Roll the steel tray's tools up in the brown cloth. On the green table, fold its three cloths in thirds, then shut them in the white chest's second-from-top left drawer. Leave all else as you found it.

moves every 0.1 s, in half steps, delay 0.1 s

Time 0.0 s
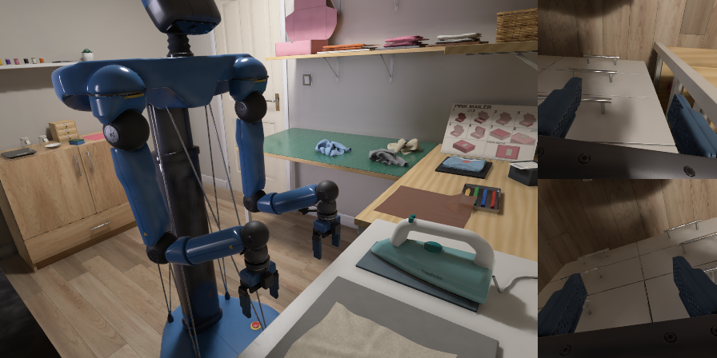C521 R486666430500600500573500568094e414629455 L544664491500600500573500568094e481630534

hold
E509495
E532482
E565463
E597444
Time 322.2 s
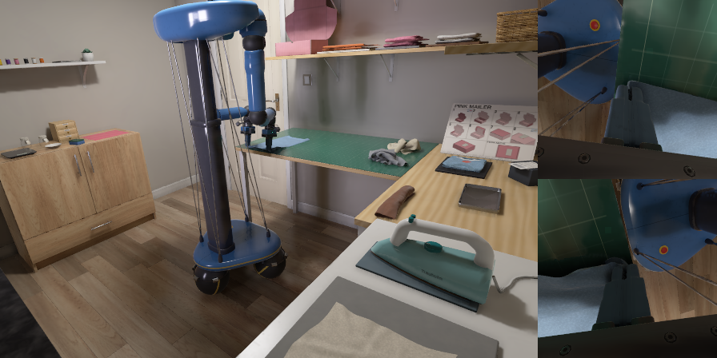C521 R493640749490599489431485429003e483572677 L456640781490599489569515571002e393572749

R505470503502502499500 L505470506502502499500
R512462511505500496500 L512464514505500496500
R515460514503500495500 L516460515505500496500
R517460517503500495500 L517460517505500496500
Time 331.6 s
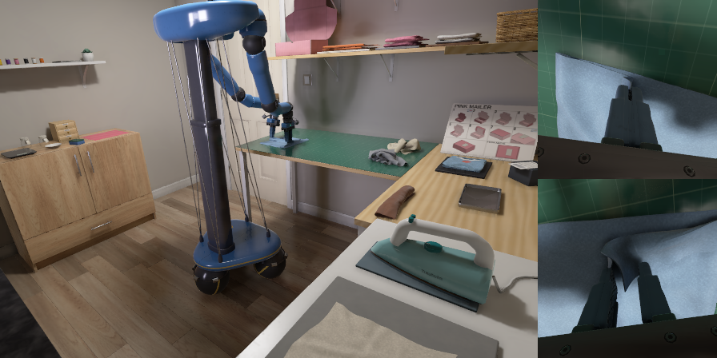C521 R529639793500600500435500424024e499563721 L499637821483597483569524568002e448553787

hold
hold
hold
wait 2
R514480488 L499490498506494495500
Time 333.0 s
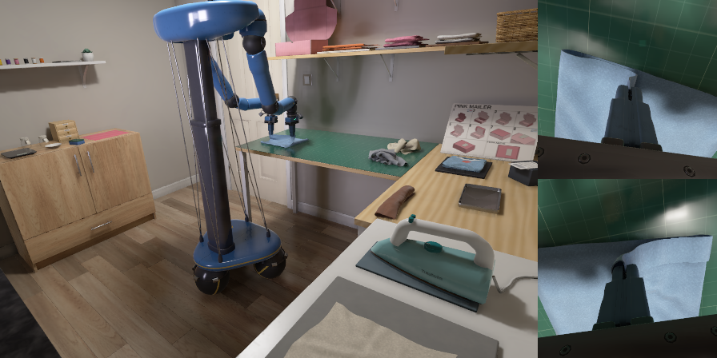C521 R535629787500600500435500424002e500565716 L498632820493599492565511575002e438561779

hold
L499496498
hold
L498498501500498500500
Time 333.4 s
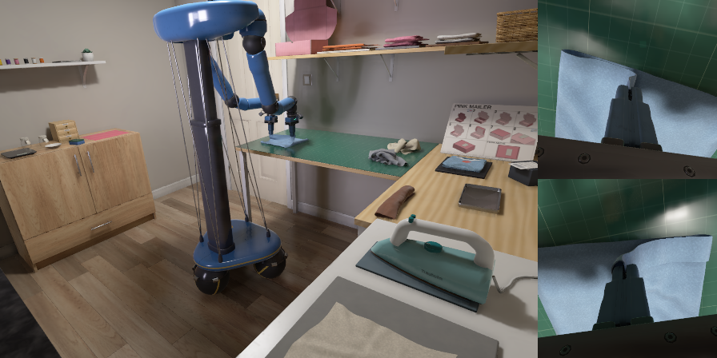C521 R535629787500600500435500424002e500565716 L498631820493599492565510575002e438561779

L498500501
L500500500500500500500
L499500498
R500498494500492500500
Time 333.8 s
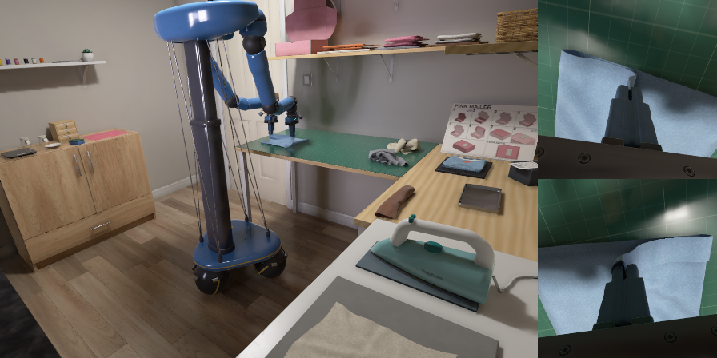C521 R535629787500600500435500424002e500565716 L498631820493599492565511576002e437561779

R502498490500476500500
R504498489500464500500
R505498488500462500500
R504498486500462500500
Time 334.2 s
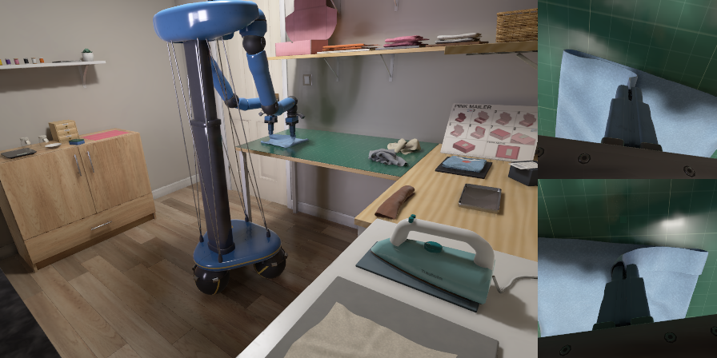C521 R536628785500600500451500413002e500566715 L498631820493599492565510576002e437562779

R504498486499462498500
R507498486499462498500
R507496486500464500500
R507496486500464500500
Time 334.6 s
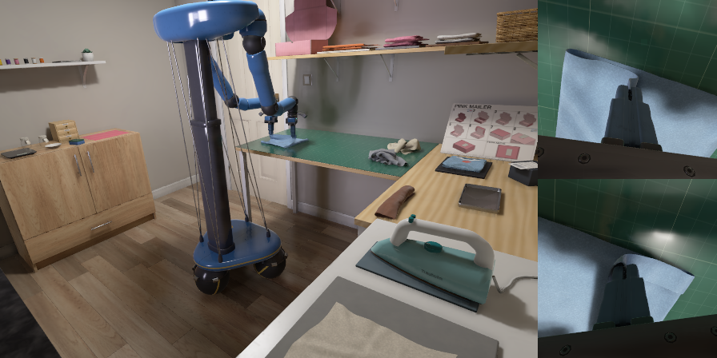C521 R536628783499600501482500402002e499567712 L498631820494599492565510576002e437562779

R507498486499462498500
R507498483499462498500
R507498483499464498500
R507502486497464497500
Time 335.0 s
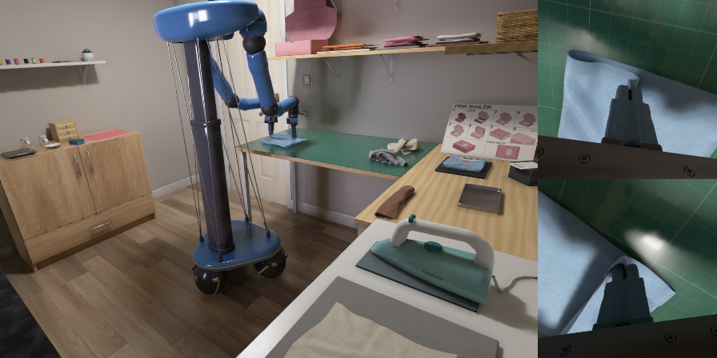C521 R537627780499600501508501400002e499567710 L498631820494599491565510576002e437562779

R509508489497466497500
R509512492499466498500
R509514492499466498500
R509514492499468498500
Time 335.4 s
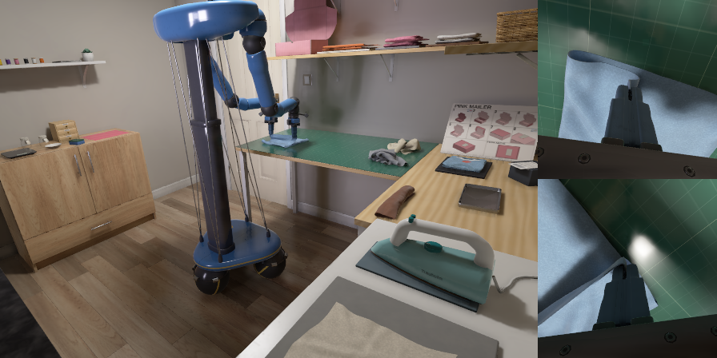C521 R538629779499600500534501406002e499567710 L498631820494599491565510576002e437562779

R509512492499468498500
R509512492499466498500
R509514492499466498500
R509514492500466497500
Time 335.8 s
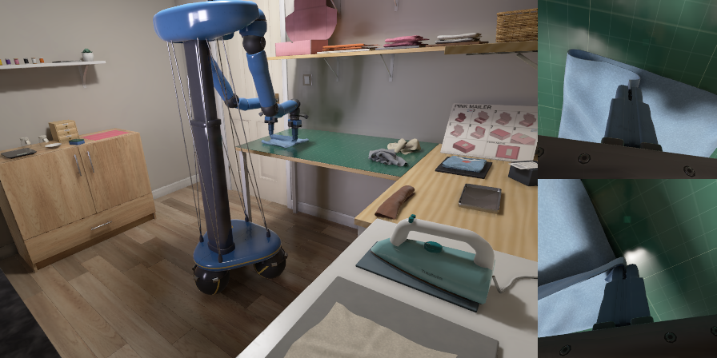C521 R539633778499600500560501420002e499567709 L498631820494599491565510576002e437562779

R509514492500466497500
R508510493499476498500
R506504495499490498500
hold
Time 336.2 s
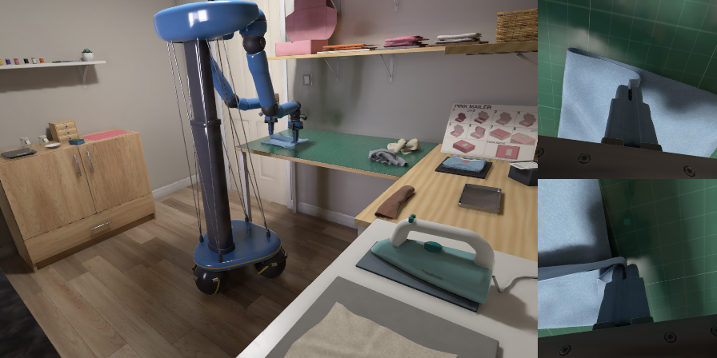C521 R540635778499600501574501433002e499567709 L498631820494599491565510576002e437562779

hold
R505500496499502498533
hold
hold
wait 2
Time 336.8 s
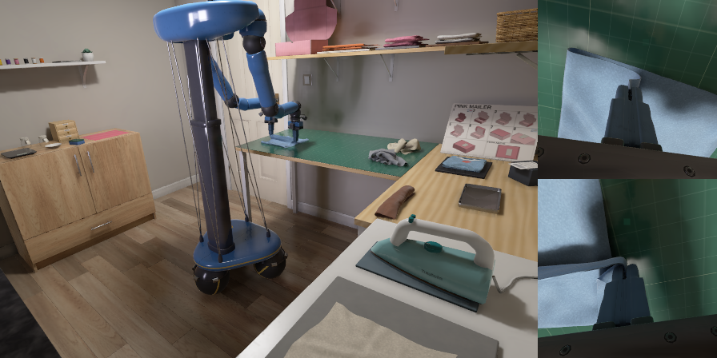C521 R541635777500600501574501433017e499567709 L498631820493599492565510576002e437562779

hold
hold
hold
R500498500
R502486499500508500500
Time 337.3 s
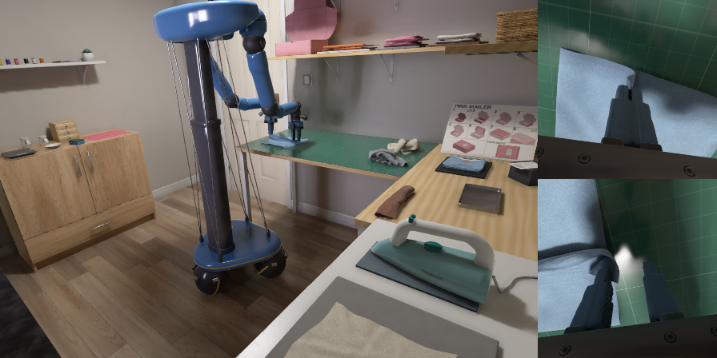C521 R541635777500600500574500432035e499567709 L498631820493599492565511576002e437562779

R502472496500516500500
R503466495500518500500
R506468495500518500500
R508480493500526500500
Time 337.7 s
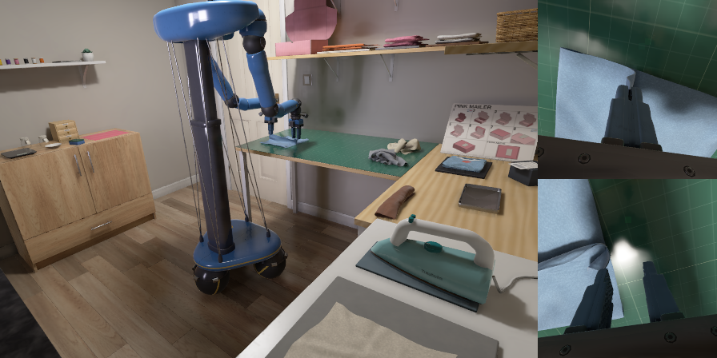C521 R541630776500600500567500426035e499568708 L498631820493599492565511576002e437562779

R510492494498532501500
R510498494498534501500
R510498494499536498500
R512498492499536498500
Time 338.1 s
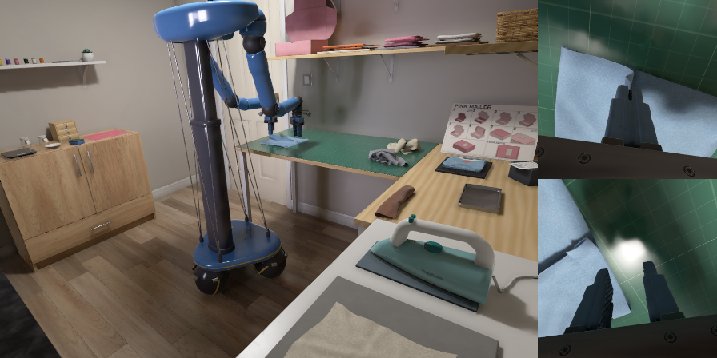C521 R543627775500600500549500413035e500568708 L498631820493599492565510576002e437562779

R512498492500534500500
R510498494500534500500
R510498494500536500500
R513498494500536500500
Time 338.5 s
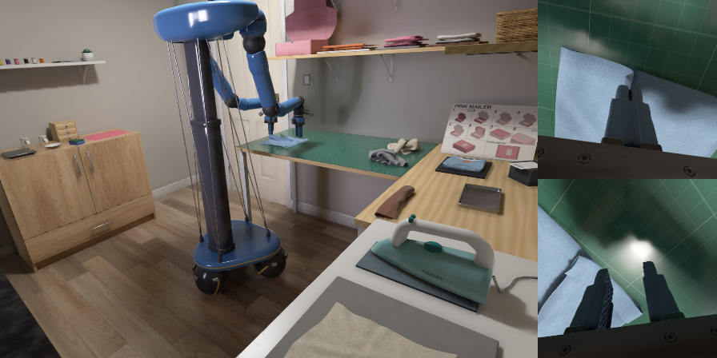C521 R546627773500600500520500402035e501567708 L498631820493599492565510576002e437562779

R513498494500534500500
R510498494502534499500
R510498494502534499500
R512498492500534500500
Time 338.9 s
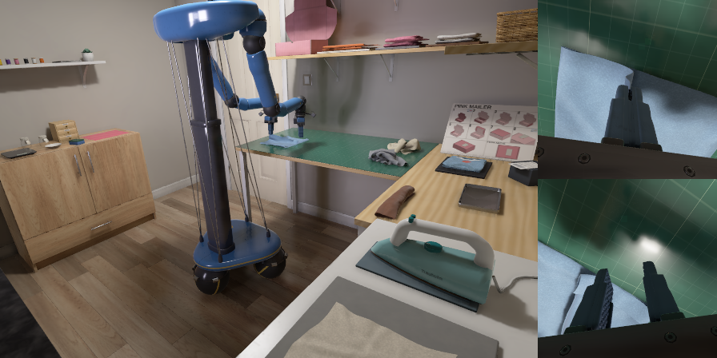C521 R549627772500600500496500400035e501567707 L498631820493599492565511576002e437562779

R512498492500536500500
R510498494500536500500
R510498494500534500500
R510498494500534500500
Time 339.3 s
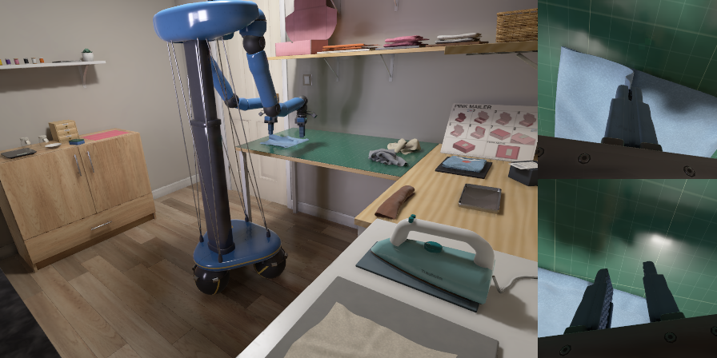C521 R551626771500600500470500405035e502567707 L498631820493599492565510576002e437562779

R510498494500532500500
R507498496500520500500
hold
hold
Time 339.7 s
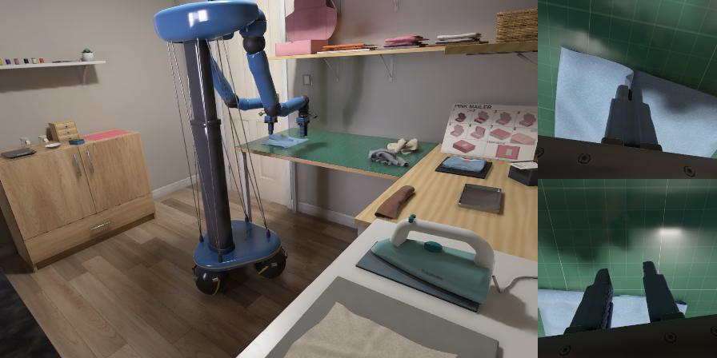C521 R553626769500600500449500414035e503567707 L498631820493599492565510576002e437562779

hold
hold
R497502505500516500500
R492504512500532500500
R492504515500538500500
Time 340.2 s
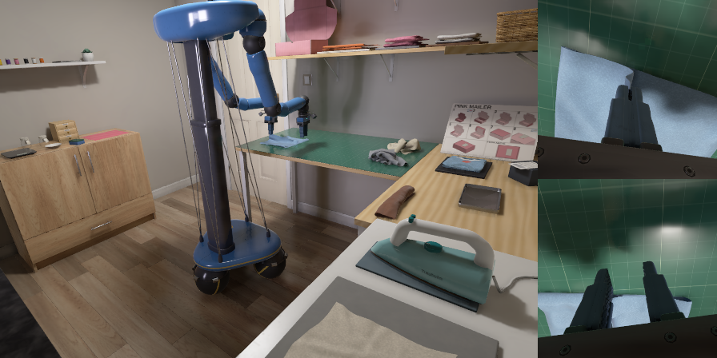C521 R552627771500600500439500420035e503567708 L498631820493599492565510576002e437562779

R492504515500538500503
R492504515500536500500
R493504517500536500500
R495504515500538500500
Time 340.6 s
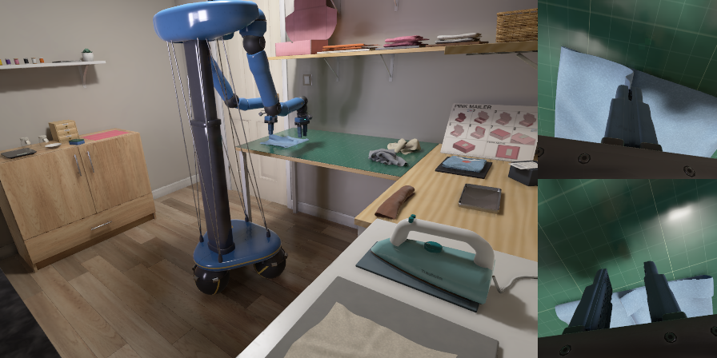C521 R551628774500600500422500438038e503566709 L498631820493599492565510576002e437562779

R493502514500538500500
R492502515500536500500
R492504515500536500500
R492504515500538500500
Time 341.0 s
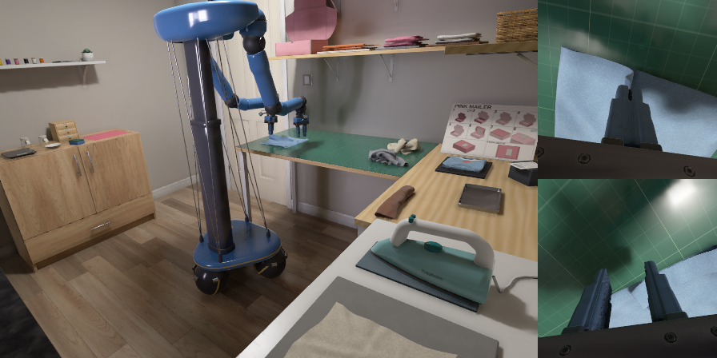C521 R550628777500600500407500463038e504566712 L498631820493599492565510576002e437562779

R493504514500538500503
R493504514500536500500
R492502515500536500504
R492504515500538500500
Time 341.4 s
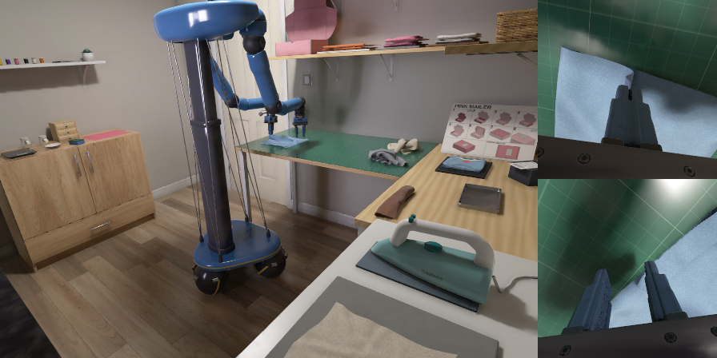C521 R548629781500600500400500494042e504565714 L498631820493599492565510576002e437562779

R493504514500538500500
R495504515502536499500
R493502517502536499500
R492502515500536500500
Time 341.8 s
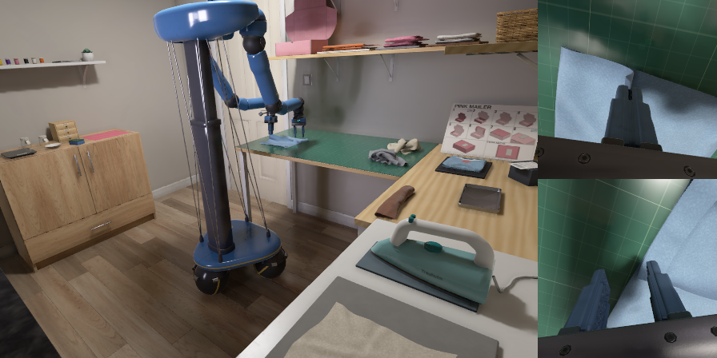C521 R546630784501600500402501519042e504564716 L498631820493599492565510576002e437562779

R492504515500538500503
R492504515500538500500
R493504514500536500500
R493504514501536502500
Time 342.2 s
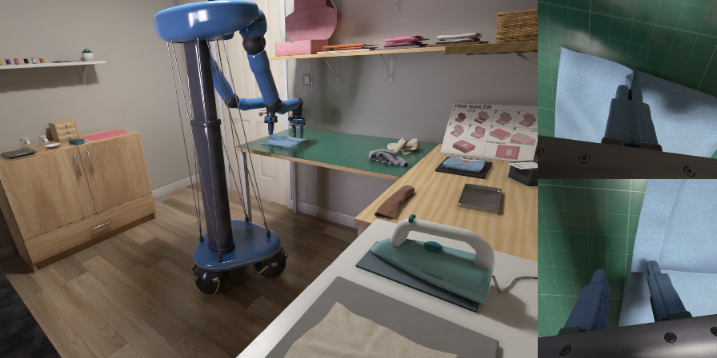C521 R545631787500600499411501547045e504563719 L498631820493599492565510576002e437562779

R493504517501538502500
R492504515500538500500
R493502514500534500500
R497500508500520500500
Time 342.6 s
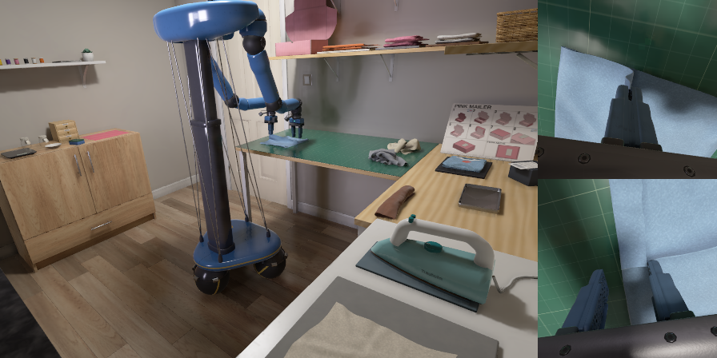C521 R543632791500600500428500570045e505561721 L498631820493599492565510576002e437562779

hold
hold
R499500498
R499502498
R497512500
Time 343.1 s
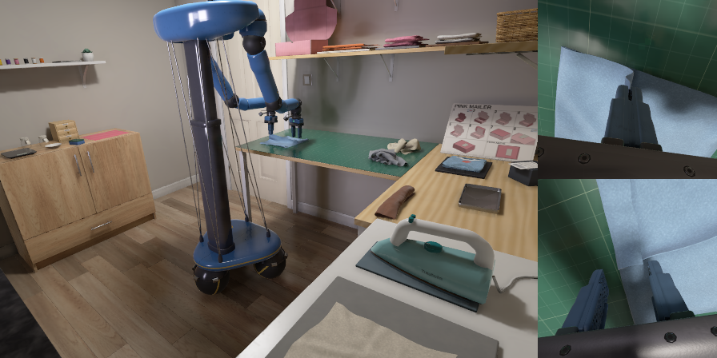C521 R543632791500600500432500574045e505561722 L498631820493599492565510576002e437562779

R496522498500500500503
R496526498
R497526500
R497526500
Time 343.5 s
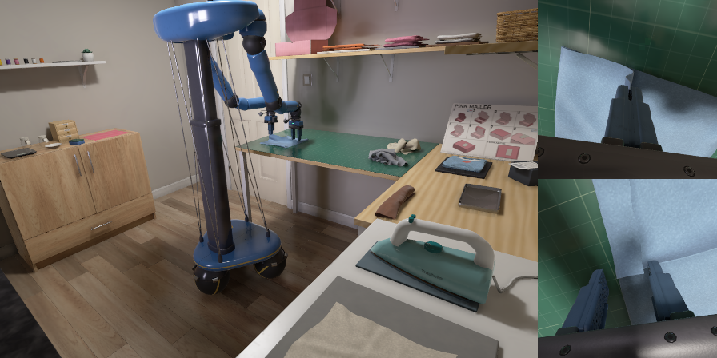C521 R542637791500600500432500574045e505561723 L498631820493599492565510576002e437562779

R496524498
R497514500
hold
hold
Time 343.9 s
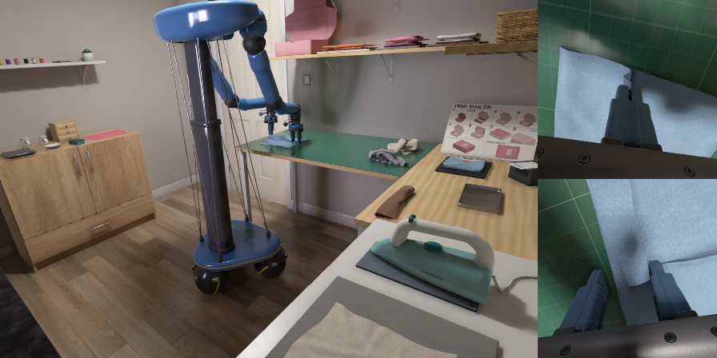C521 R542641791500600500432500574048e505560724 L498631820493599492565510576002e437562779

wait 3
R500500497500500500495
R503500497500500500489
R503500497
R503500497500500500484
R502500496
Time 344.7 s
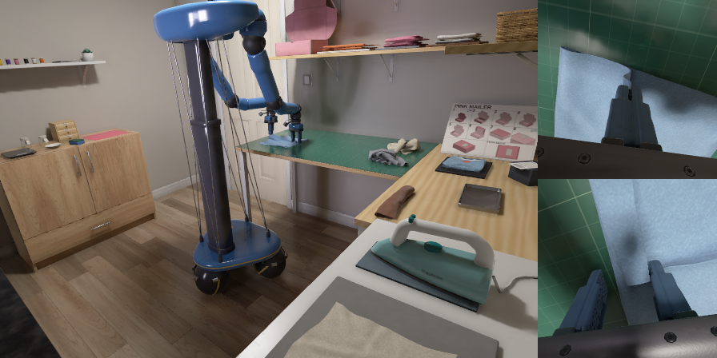C521 R542642791500600500432500574048e506560723 L498631820493599492565510576002e437562779

R502498496500500500492
R502498496
R503500497
hold
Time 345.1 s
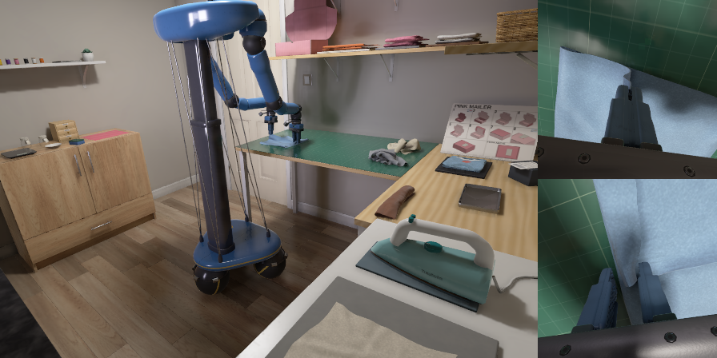C521 R543641790500600500432500574026e506561723 L498631820493599492565511576002e437562779

hold
hold
R500498497500500500496
R500496497500500500492
R502496499
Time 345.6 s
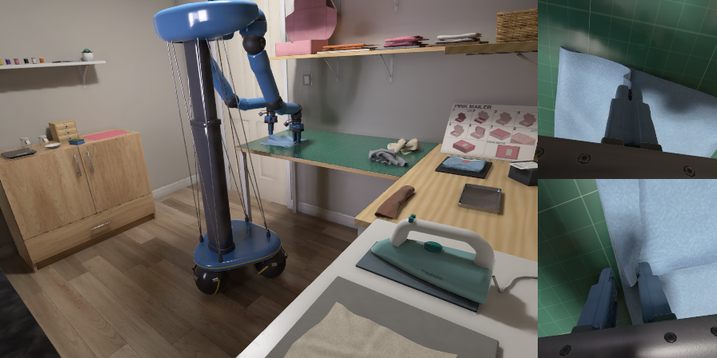C521 R543641790500600500432500574026e506561723 L498631820493599492565511576002e437562779

R502496499500500500489
R502494499
R502496499
R502498499
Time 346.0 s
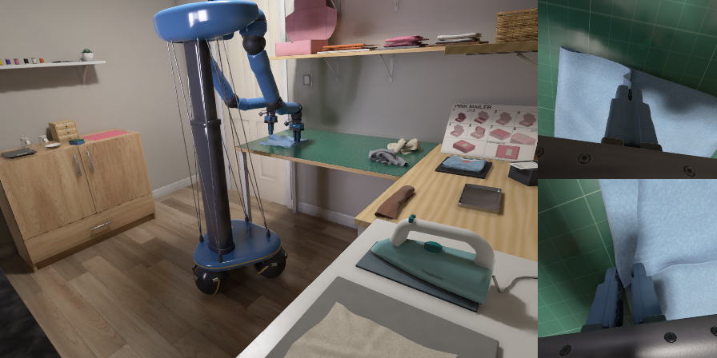C521 R543640789500600500432500574015e506561722 L498631820493599492565511576002e437562779

hold
hold
R503500495
R508500491500500500503
R511500488
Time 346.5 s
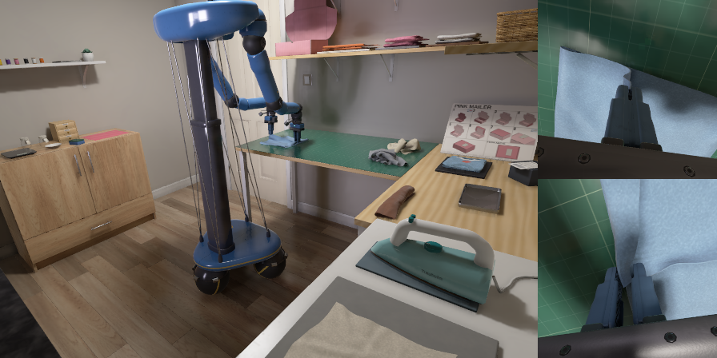C521 R544640789500600500432500574015e506561722 L498631820493599492565510576002e437562779

R509500489500500500505
R509500489
R511500491
R511500491
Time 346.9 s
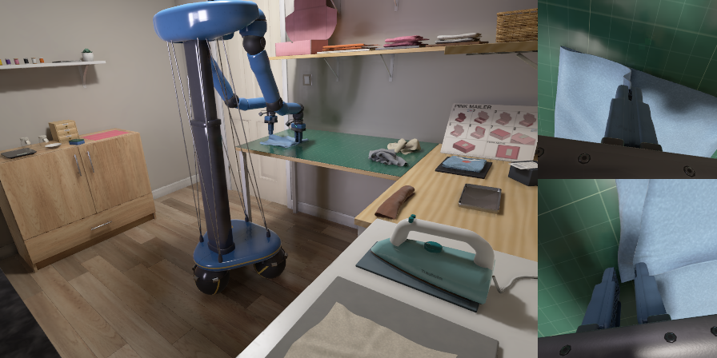C521 R546641787500600500432500574020e506562721 L498631820493599492565510576002e437562779

R509500489
hold
R503500497
hold
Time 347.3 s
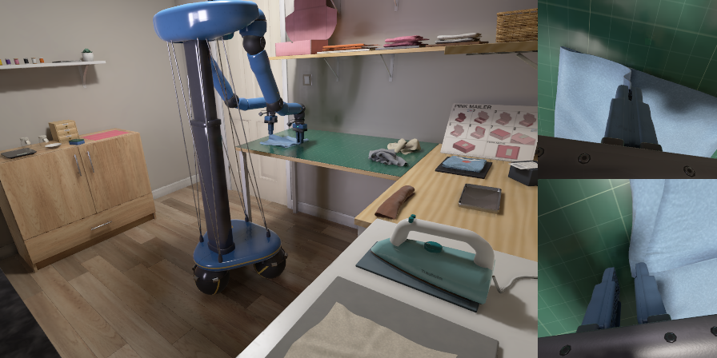C521 R548641785500600500432500574020e507562719 L498631820493599492565510576002e437562779

hold
hold
R496486501500488500504
R494472502500478500506
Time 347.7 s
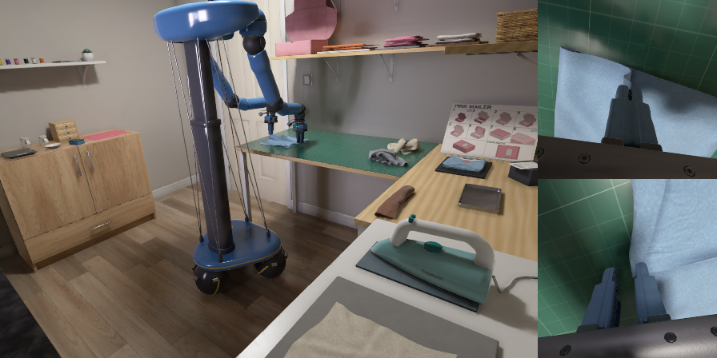C521 R548640785500600500430500571020e506562719 L498631820493599492565511576002e437562779

R495468504502474499500
R495470504500472500500
R491480505500468500500
R491492508500466500507
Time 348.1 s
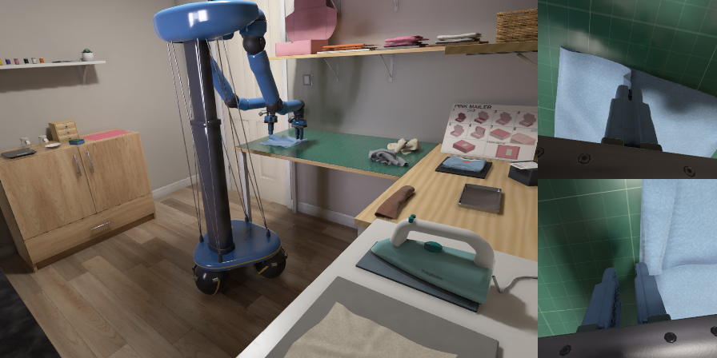C521 R547634786500600500418500557020e505563718 L498631820493599492565510576002e437562779

R491498508500466500500
R491498511500466500500
R489498509500466500500
R489496509500466500500
